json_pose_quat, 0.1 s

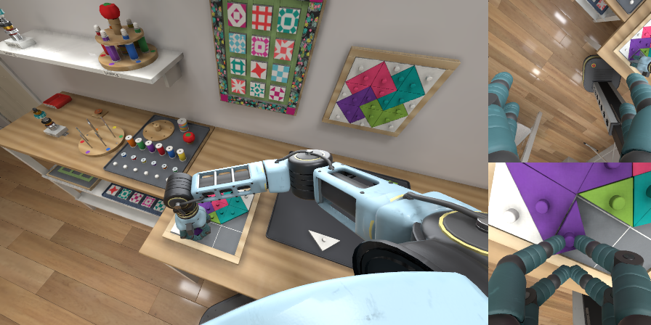R 372 37 55, -10 2 -99, -18 -98 0, 7, tips 19 -12 131, 19 12 131, -19 6 130, -19 -5 130. L 472 392 552, 0 0 -100, 0 -100 0, 112, tips 19 66 131, 19 -66 131, -19 -66 131, -19 66 131. Base. Head -21 52. Camera 124 -25 685, 57 -22 -79, -36 -93 0
{"right": {"position": [0.372, 0.037, 0.055], "rotation": [0.003, -0.994, 0.090, 0.053], "gripper": 0.007, "thumb": [0.019, -0.012, 0.131], "index": [0.019, 0.012, 0.131], "middle": [-0.019, 0.006, 0.130], "ring": [-0.019, -0.005, 0.130]}, "left": {"position": [0.472, 0.392, 0.552], "rotation": [0.000, 1.000, 0.000, -0.001], "gripper": 0.112, "thumb": [0.019, 0.066, 0.131], "index": [0.019, -0.066, 0.131], "middle": [-0.019, -0.066, 0.131], "ring": [-0.019, 0.066, 0.131]}, "base": [0.000, 0.000, 0.000], "head": [-0.368, 0.908]}

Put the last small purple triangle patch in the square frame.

{"right": {"position": [0.372, 0.035, 0.054], "gripper": 0.000, "thumb": [0.019, -0.002, 0.127], "index": [0.019, -0.003, 0.125], "middle": [-0.019, -0.004, 0.125], "ring": [-0.019, 0.005, 0.125]}}
